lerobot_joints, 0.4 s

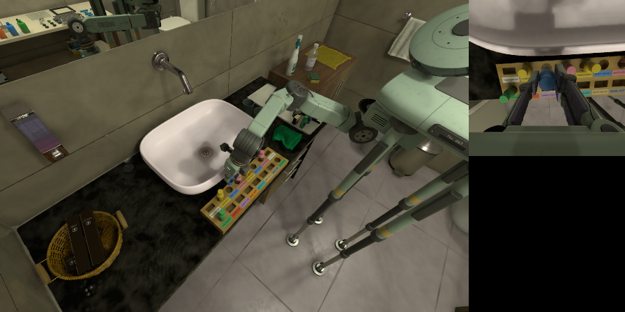R joints -41 109 -92 74 -83 98 106, 389 596 146, 21 3 -98, 14 -99 1, 27. Torso joints 618. Base. Camera 38 905 864, 46 -42 -78, -60 -80 7
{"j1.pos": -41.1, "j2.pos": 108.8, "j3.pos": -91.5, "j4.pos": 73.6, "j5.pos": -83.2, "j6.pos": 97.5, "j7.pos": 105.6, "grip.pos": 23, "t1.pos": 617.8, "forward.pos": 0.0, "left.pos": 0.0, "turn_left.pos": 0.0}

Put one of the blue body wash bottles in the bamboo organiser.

{"j1.pos": -40.1, "j2.pos": 105.4, "j3.pos": -93.9, "j4.pos": 76.8, "j5.pos": -85.5, "j6.pos": 93.6, "j7.pos": 107.8, "grip.pos": 19, "t1.pos": 617.9, "forward.pos": 0.0, "left.pos": 0.1, "turn_left.pos": 0.0}
